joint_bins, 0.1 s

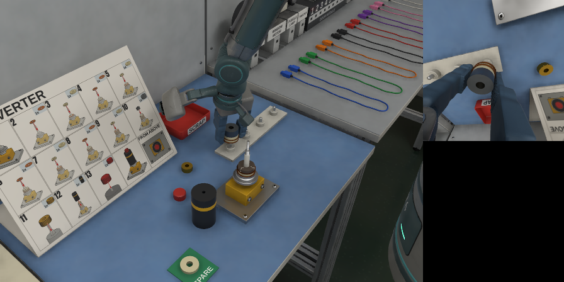R joints 16 58 98 -27 15 59, 603 -192 50, 14 -16 -98, 75 66 0, 40. Torso joints 337. Base. Camera 334 632 748, 26 -73 -64, -94 -34 1

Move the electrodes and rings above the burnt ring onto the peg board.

128 129 128 127 128 129 92 128 128 128 128
